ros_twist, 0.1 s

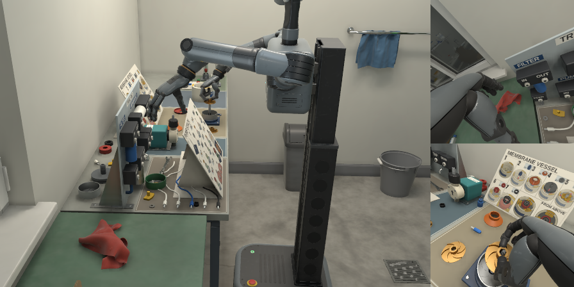R 404 -502 121, -11 31 -94, 97 23 -4, 6, tips 17 29 107, 25 59 109, 6 45 64, -14 43 56. L 471 380 380, 0 0 -100, -87 -50 0, 96, tips 17 13 122, 29 -106 123, 6 -107 125, -18 -107 121. Base. Camera 204 1880 949, 6 -91 -41, -100 -8 1

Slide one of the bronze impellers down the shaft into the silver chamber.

right_twist: {linear: {x: 0.003, y: -0.005, z: -0.051}, angular: {x: 0.00, y: 0.00, z: 0.00}}
right_gripper: {position: 0.000}
right_thumb: {thumb_x: 0.000, thumb_y: 0.000, thumb_z: 0.000}
right_index: {index_x: 0.000, index_y: 0.000, index_z: 0.000}
right_middle: {middle_x: 0.000, middle_y: 0.000, middle_z: 0.000}
right_ring: {ring_x: 0.000, ring_y: 0.000, ring_z: 0.000}
left_twist: {linear: {x: 0.000, y: 0.000, z: 0.000}, angular: {x: 0.00, y: 0.00, z: 0.00}}
left_gripper: {position: 0.096}
left_thumb: {thumb_x: 0.000, thumb_y: 0.000, thumb_z: 0.000}
left_index: {index_x: 0.000, index_y: 0.000, index_z: 0.000}
left_middle: {middle_x: 0.000, middle_y: 0.000, middle_z: 0.000}
left_ring: {ring_x: 0.000, ring_y: 0.000, ring_z: 0.000}
cmd_vel: {linear: {x: 0.000, y: 0.000}, angular: {z: 0.00}}
